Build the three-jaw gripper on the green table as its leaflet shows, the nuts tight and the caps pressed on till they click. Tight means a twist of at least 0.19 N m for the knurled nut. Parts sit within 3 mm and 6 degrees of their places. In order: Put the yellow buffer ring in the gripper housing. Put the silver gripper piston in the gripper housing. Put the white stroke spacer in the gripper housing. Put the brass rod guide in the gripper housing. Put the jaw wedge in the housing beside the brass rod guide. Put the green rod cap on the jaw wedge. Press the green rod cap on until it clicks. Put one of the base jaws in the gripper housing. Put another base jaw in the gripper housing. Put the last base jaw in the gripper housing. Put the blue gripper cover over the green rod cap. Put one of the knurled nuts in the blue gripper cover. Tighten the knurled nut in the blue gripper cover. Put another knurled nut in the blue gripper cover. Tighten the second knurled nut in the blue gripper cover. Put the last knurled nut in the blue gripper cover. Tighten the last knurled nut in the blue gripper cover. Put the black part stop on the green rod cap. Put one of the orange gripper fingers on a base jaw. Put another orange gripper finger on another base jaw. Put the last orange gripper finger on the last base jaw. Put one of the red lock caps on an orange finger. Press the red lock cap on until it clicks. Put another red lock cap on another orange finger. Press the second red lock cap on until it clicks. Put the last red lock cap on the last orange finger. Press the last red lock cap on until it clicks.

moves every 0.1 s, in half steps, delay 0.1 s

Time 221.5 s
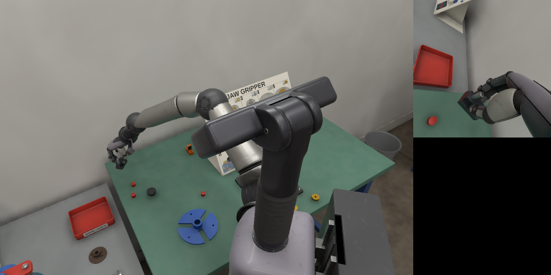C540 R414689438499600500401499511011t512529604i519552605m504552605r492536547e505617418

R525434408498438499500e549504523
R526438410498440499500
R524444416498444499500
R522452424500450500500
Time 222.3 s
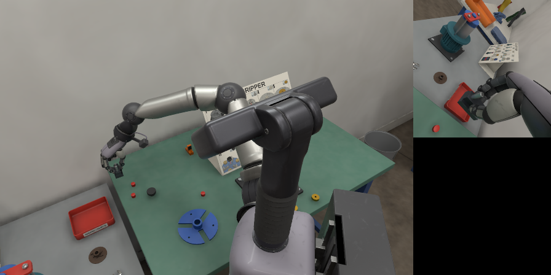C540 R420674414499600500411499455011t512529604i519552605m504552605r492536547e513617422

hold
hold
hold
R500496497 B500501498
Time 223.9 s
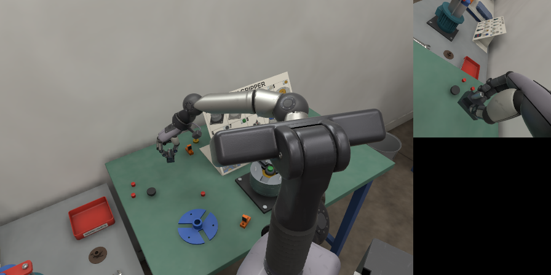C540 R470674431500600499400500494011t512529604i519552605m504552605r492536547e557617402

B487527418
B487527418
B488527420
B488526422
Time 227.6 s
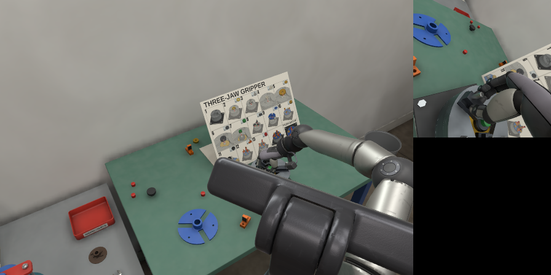C540 R543692420500600492413503550011t512529604i519552605m505552605r492536547e595625350

R499498502
R497498503
hold
R498500499
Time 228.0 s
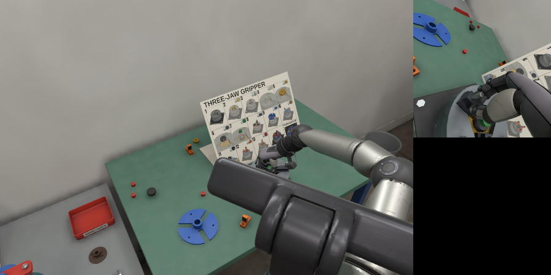C540 R543692421500600492413504550011t512529604i519552605m505552605r492536547e595625350

R497500497504500498500
R498502496507500498500
R498502493511500499500
R499504492513500500500
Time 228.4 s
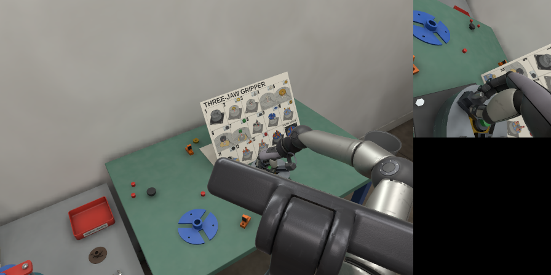C540 R543693420501600496413503550011t512529604i519552605m505552605r492536547e595625350

R499506492512500502500
R498506493508500499500
R497506495506500500500
R498504496
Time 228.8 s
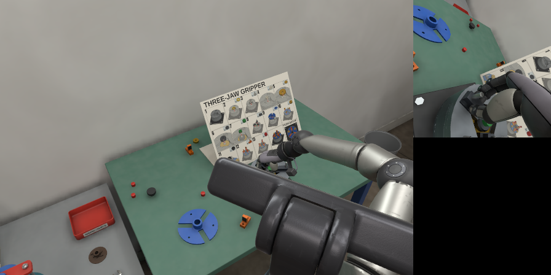C540 R543694420500600501413500550011t512529604i519552605m505552605r492536547e597625348

R498504496503500500500
R498504496
hold
hold
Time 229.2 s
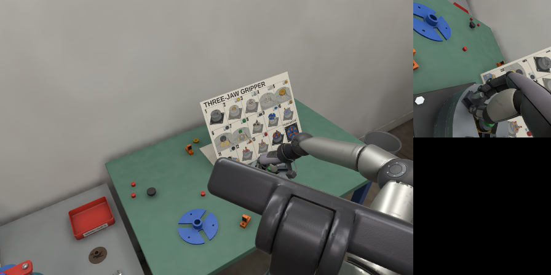C540 R543695420500600502413499550013t512527605i520553606m505552606r492536547e597625348

hold
Rt501510497i500495499m500494498
Rt501500500i500500501m500499500
Rt500499500i500502500m500502500
Rt500498500i500503500m500503500
Rt500497500i500504500m500504500
Rt500492500i500507500m500506500r500499502
Rt501491500i500504500r500499504
Rt501492500r500498506
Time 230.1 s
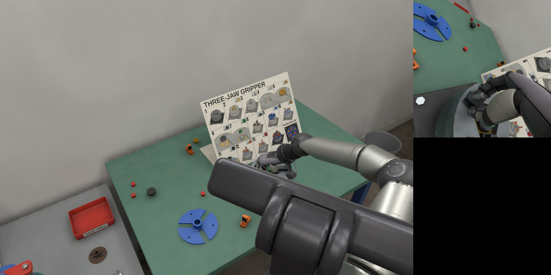C540 R543695419500600502413499550023t511522605i519559605m505558606r492535548e597625348

Rm501501500r500499505
Rt501500500r500500504
R498496499t500502500r500500503
R498490499
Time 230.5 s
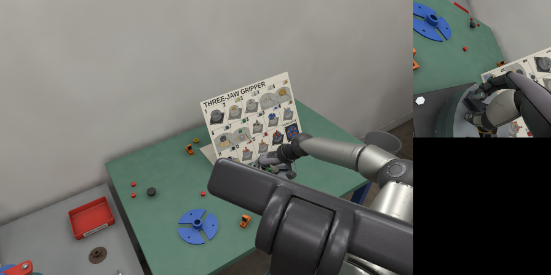C540 R543695419500600502413499550030t513517605i519559605m505560606r492534554e597625348

R498480499
R498468499
R498458499
R498450499497500500500
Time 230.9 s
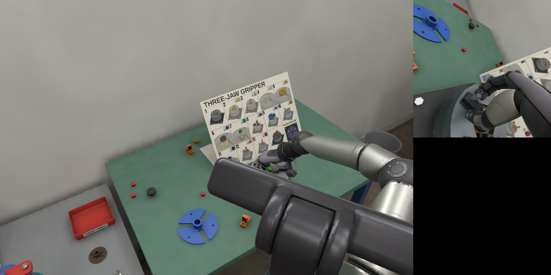C540 R543692419500600502413499550028t512519605i519559605m506560606r492534555e597623347

R498450499
R498456499497500500500
R498468499
hold
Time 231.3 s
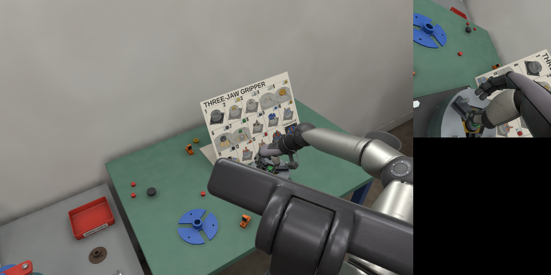C540 R543684420500600501413499550028t512519605i519559605m506560606r492534555e597621346

hold
hold
hold
R482492490498494499500
R464488483498486499500t500496500i500504500m500504500
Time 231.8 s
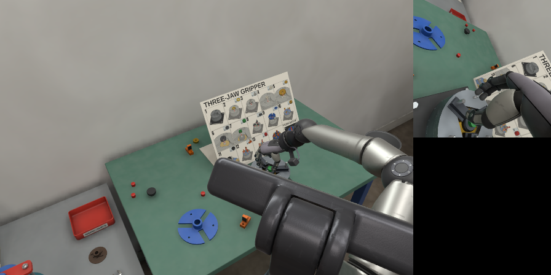C540 R543683420500600501413500550028t512519605i519559605m506560606r492534555e597620346

R436494470498474499500t500492500i500508500m500508500
R414506462500464500500t500493500
R401520456500456500500
R395530454500454500500
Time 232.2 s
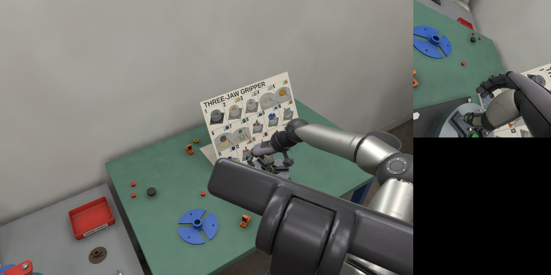C540 R533683415501600500407501536042t512512605i520566605m506567606r492534555e592620349

R395538451500452500500
R396542449500452500500
R398546448499454502500
R400550448499454502500
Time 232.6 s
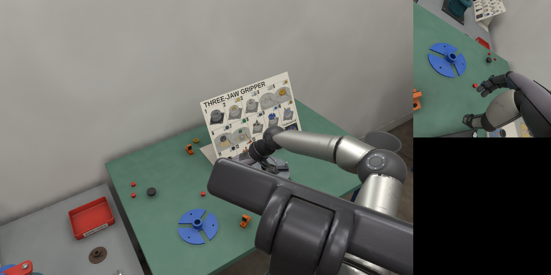C540 R516689407501600500400501510043t512512605i520567605m506568606r492534555e584623355

R403550447499454502500
R407548446500454500500
R410544445502454501500
R412540447502454501500e437538528
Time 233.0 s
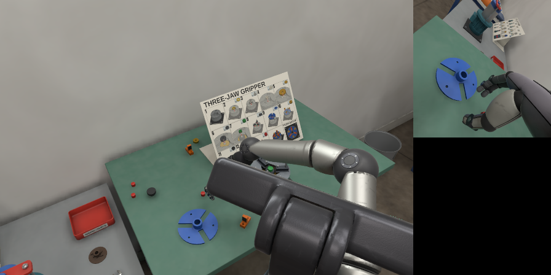C540 R500697399501600500401501483043t512512605i520567605m506568606r492534555e574628361

R419536450499456502500
R428532455500462500500
R444530464500470500500
R459526474500478500500
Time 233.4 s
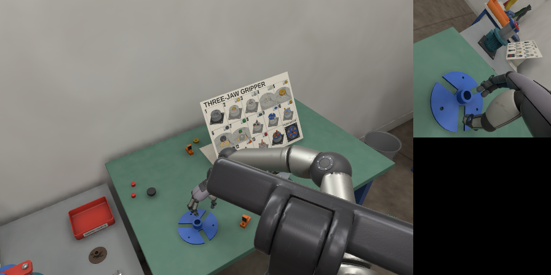C540 R487704391501600500408500460043t512512605i520567605m506568606r492534555e563634365

R477518484
hold
R495502496502498501500
hold
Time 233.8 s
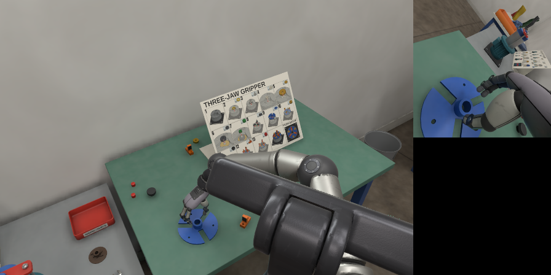C540 R483707388501600500412500453043t512512605i520567605m506568606r492534555e561636365

hold
R500498497500500500500
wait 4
R501510498
R501522498
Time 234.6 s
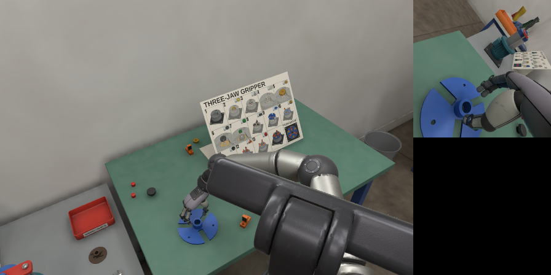C540 R483707388500600500412500453043t512512605i520567605m506568606r492534555e561636365

R501530498
R500530500
R498528499
R498524499
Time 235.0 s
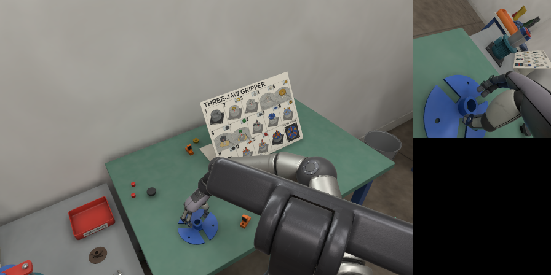C540 R484711388500600500412500453043t512512605i520567605m506568606r492534555e560639366

R500516497
R500512497
hold
hold
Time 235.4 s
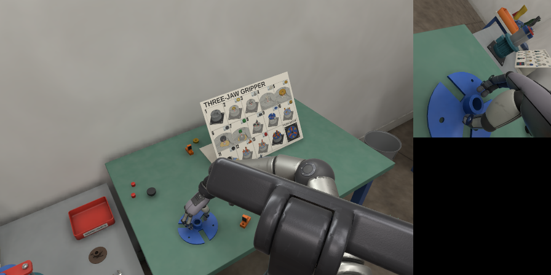C540 R484714388500600500412500453043t512512605i520567605m506568606r492534555e560640366

hold
Rt500506500i500495500m500494500
hold
Rt500506500i500495500m500494500
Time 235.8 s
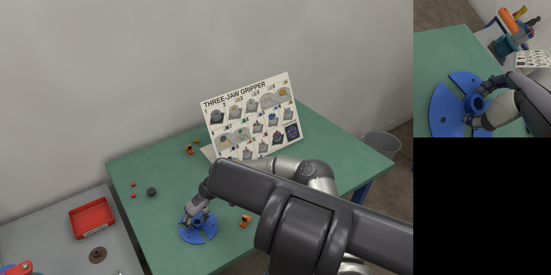C540 R484715388500600500412500453036t512515605i520564605m506563606r492534555e560640366

Rt500505500i500495500m500494500
Rt500504500i500495500m500494500
Rt500504500i500495500m500496500
Rt500499500i500495500m500499499
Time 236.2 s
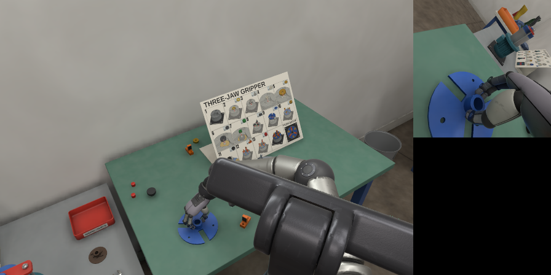C540 R484715388500600500412500453027t512519605i520558606m506559606r492534555e560640366

Rt500501500i500499500m500497499
Rt501512497i500495498m499492497r500500499
Rt502522494i499492498m499489497r500500497
R500496500t502522493i499491497m499489496
R498490499m500489496
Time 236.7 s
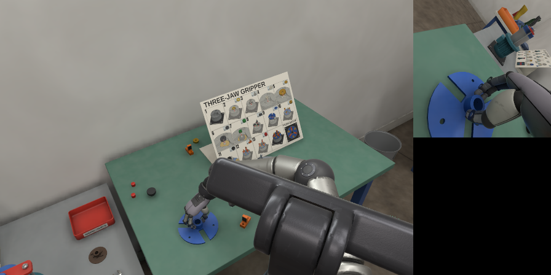C540 R484715388500600500412500453024t513520604i520556605m505558606r492534554e560640366

R498482499r500500498
R498470499t501520494m500488496r500500498
R500466497r500500498
R500464497
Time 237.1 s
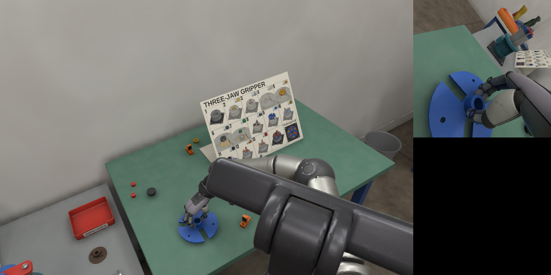C540 R484712388500600500412500453024t513521604i520556605m505558606r492534551e560638366

R498470496t501523493i499491498m500487495r500500498
R498480496t502525491i498489497m500486494
Rt502528489i498488496m500484493r500501498
hold
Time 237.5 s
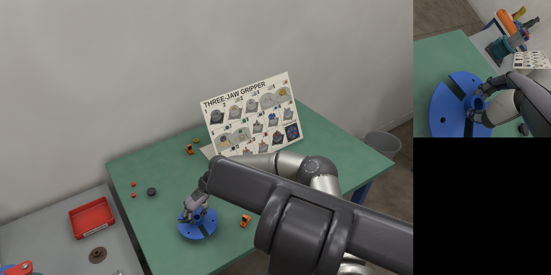C540 R484708388500600500412500453023t513521604i520556605m505558606r492534549e561636365

Rt502527490r500501499
Rr500501499
R500494500
R506478505500502500500
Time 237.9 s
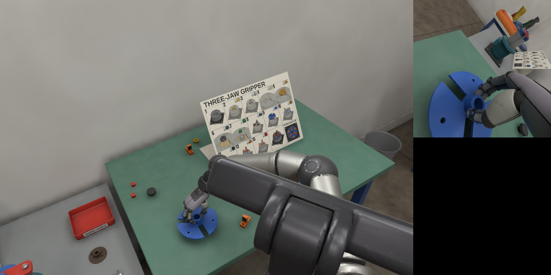C540 R484708388500600500412500453023t513521604i520555605m505558606r492535548e561636365

R515458513500508500500
R540442531502518501500
R562432547502530501500
R580430560502540501500
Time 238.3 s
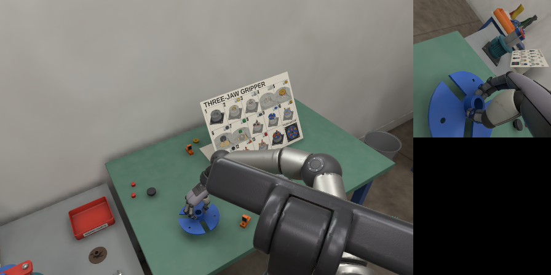C540 R488701392500600500409500458023t513521604i520555605m505558606r492535547e566632364

R589432562502544501500
R591432556502546501500
R594432550501546498500
R595432546501548498500e569470461
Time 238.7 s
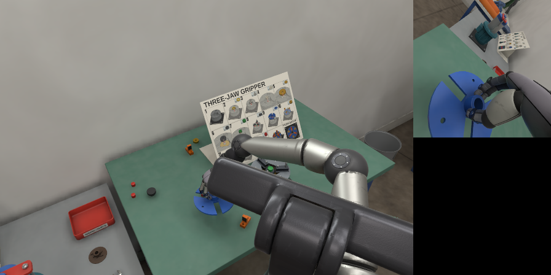C540 R502690402499600501402499482023t513521604i520555605m505558606r492535547e578625359

R596434544501548498500e565474460
R598442545503546500500e559478461
R601450548503546500500
R604462553501546498500
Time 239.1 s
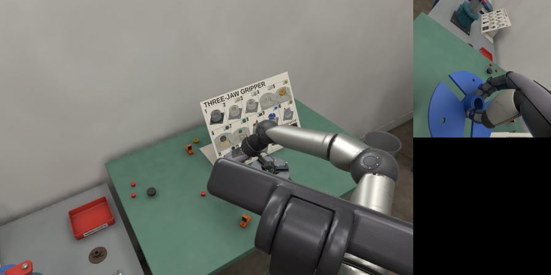C540 R519680410500600502400500509023t513521604i520555605m505558606r492535547e588621352

R609472560501546498500
R609486566501546498500
R608500567501544498500
R592522559501536498500
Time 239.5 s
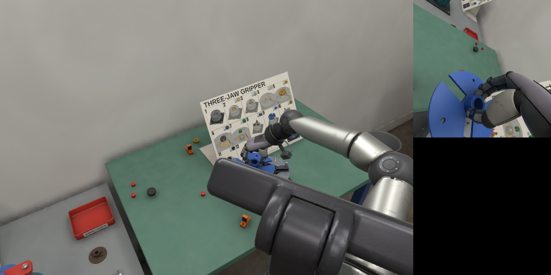C540 R537677421501600503406500535023t513521604i520555605m505558606r492535547e593621349

R571542546501528498500
R542552528t501528490r499501499
R518548513503508500500
R504532501
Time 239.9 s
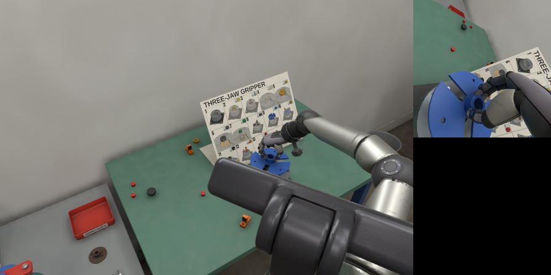C540 R548683428501600502413500549023t512521604i520555605m505558606r491536547e595625350

hold
hold
hold
hold
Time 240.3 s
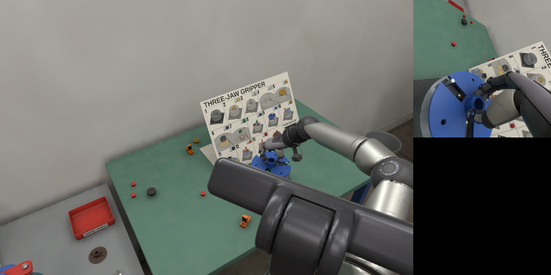C540 R548687429501600503413500549023t512521604i520555605m505558606r491536547e595626350

R498496499
hold
R497496497501504498500
R497498495501508498500
R495500493503510497500
R495502496
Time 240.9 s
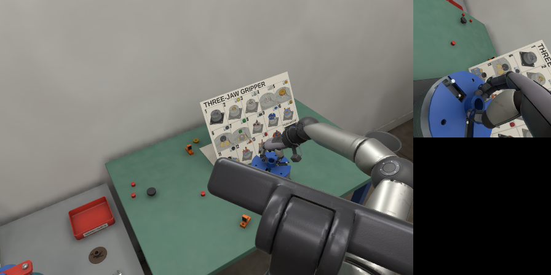C540 R548687428502600504415500552023t512521604i520555605m506558606r491536547e595625350

R497504497501504498500
R498504499
R498504499t503528489i498489497
hold
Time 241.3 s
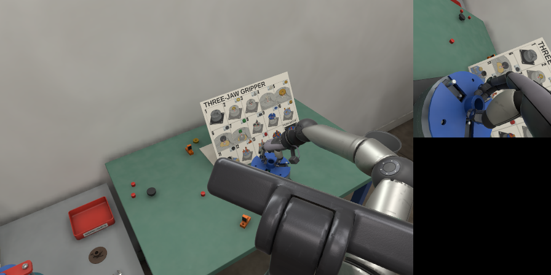C540 R548688428503600504416500554023t512521604i520555605m506558606r491536547e595624350

R497500497
hold
R498498496
hold
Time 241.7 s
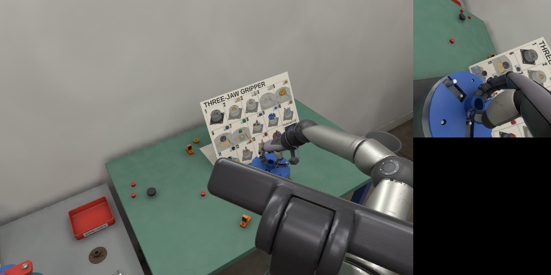C540 R548688428503600504416500554023t512521604i520555605m506558606r491536547e595625350

R500498497
hold
R498500499
R498502499
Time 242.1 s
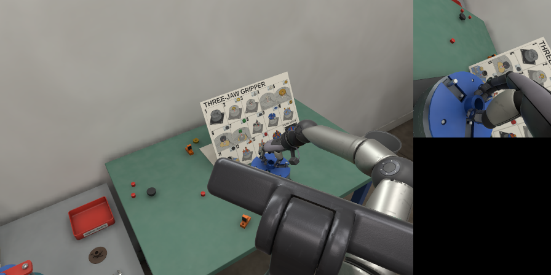C540 R548689428503600504416500554023t512521604i520555605m506558606r491536547e595625350

R498504499
R498506499
R498508499
R498510499
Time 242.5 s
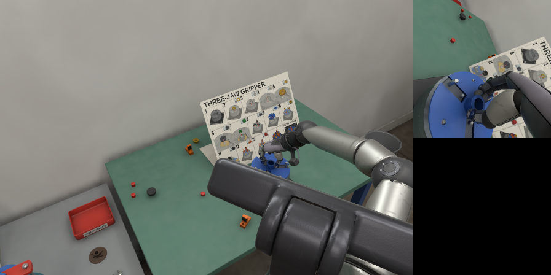C540 R548690428503600504416500554023t512521604i520555605m506558606r491536547e595625350

R498510499t504528489
R497508497
hold
hold
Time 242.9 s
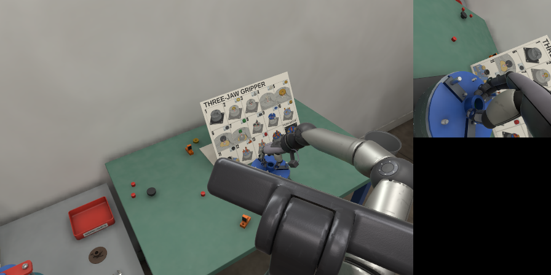C540 R548692428503600504416500554023t512521604i520555605m506558606r491536547e595626351

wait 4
R497498497
hold
hold
hold
R497500497t502515496i499494498m500492497
Rt501500500i500500501m500499500
Rt500499500i500502500m500501500
Rt500498500i500503500m500503500
R498500499t500497500i500504500m500504500
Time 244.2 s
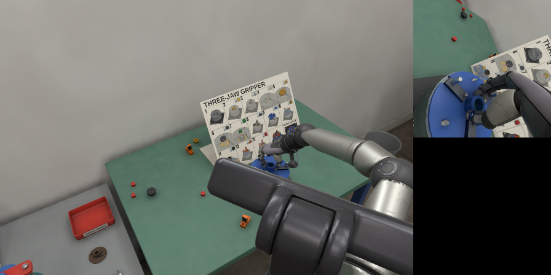C540 R548692428503600504416500554028t512518605i520557605m506560606r491536547e595626351

Rt500493500i500508500m500508500r500499502
Rt501492500i500509500r500499504
Rr500499504
Rt500498500m500502499r501499505
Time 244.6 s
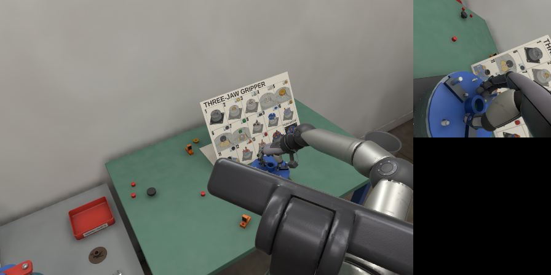C540 R548692428503600504416500554043t513511605i520566605m506568606r491535550e595626351

Rr501499504
R498494499r500499504
R498486499
R498474499499500502500
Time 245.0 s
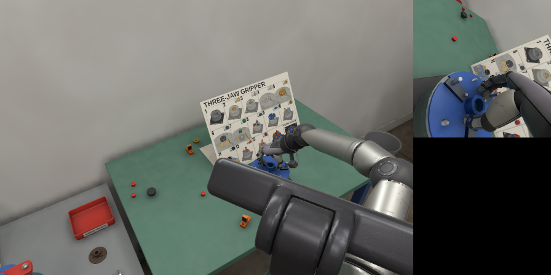C540 R548692428503600504416500554044t512511605i520567605m506568605r491534555e595626351

R498462499496500502500r500500501
R498456499495500503500
R498456499493500505500
R500466497495500503500
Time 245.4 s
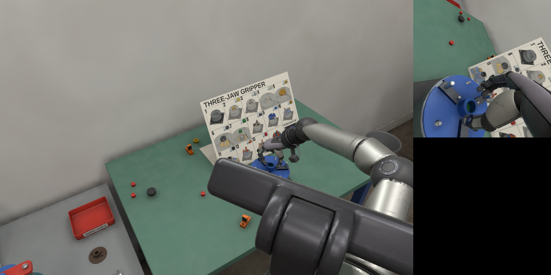C540 R548685428501600502416500554044t512511605i520567605m506568605r491534555e594624350

R500478497
hold
hold
hold
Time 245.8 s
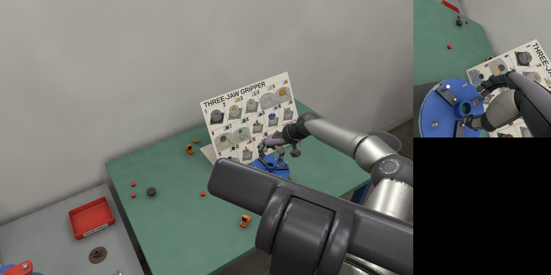C540 R548683428500600500416500554044t512511605i520567605m506568605r491534555e594624350

hold
R511486493500496500500
R529476488500492500500t500504500i500496500m500496500
R562482473500482500500t500505500i500495500m500495500
R593498461500474500500
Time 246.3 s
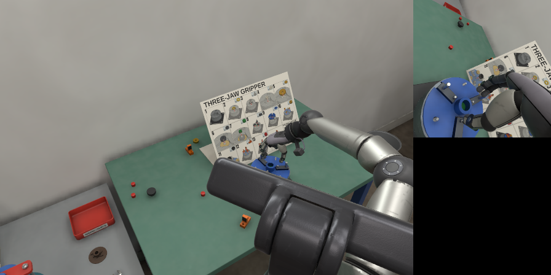C540 R552680427500600500413500550039t512513605i520564605m506565605r491534556e597624348

R615508453499466502500t500504500e566542462
R623510450499464502500t501512498i500495499m500495499r500500498e563546462
R621522450500464500500t500504500i500498500m500498500r501500500
R612544450498468499500t500498500i500501500m500500501
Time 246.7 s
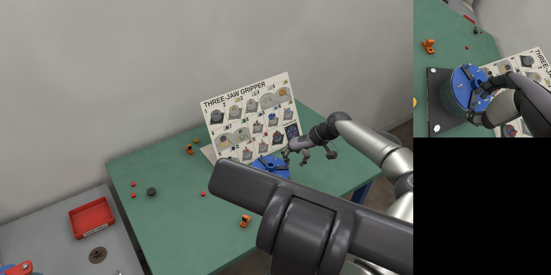C540 R572682419499600500405499533026t513522604i520560605m506561604r492534555e607631342

R594572459498472499500m500502501r500500501
R574596468498478499500
R551606477498484499500t500498500
R531604484
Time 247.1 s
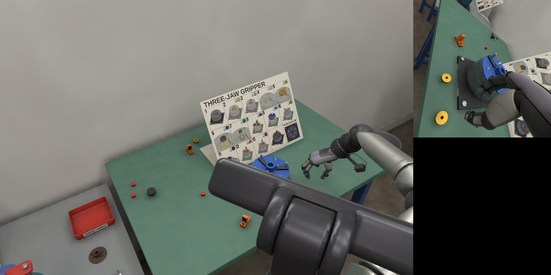C540 R586696414500600500402500519033t512517604i520563605m506563605r492534555e612638340

R515586492
R507566495500498500500
R500538497
R498518499
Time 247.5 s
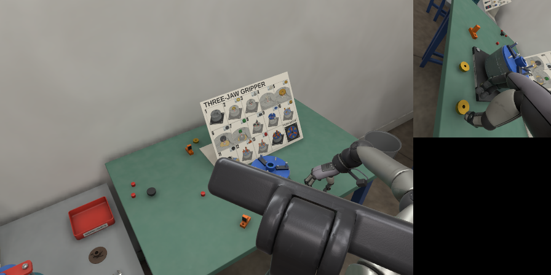C540 R588709413500600499401500517034t512516604i520563605m506563605r492534555e611642342

hold
hold
hold
R498508496501500498500
R498520496
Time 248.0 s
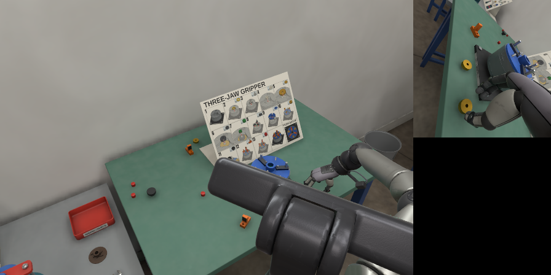C540 R588710413500600499401500517034t512516604i520563605m506563605r492534555e611642342

R498528496
R497530497
R497526497
R498522499
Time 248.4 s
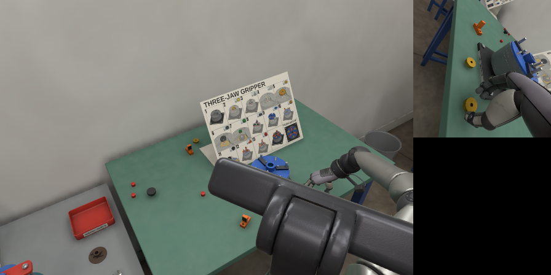C540 R588714412500600500401500517034t512516604i520563605m506563605r492534555e610644343

R498516499
R498510499
hold
hold
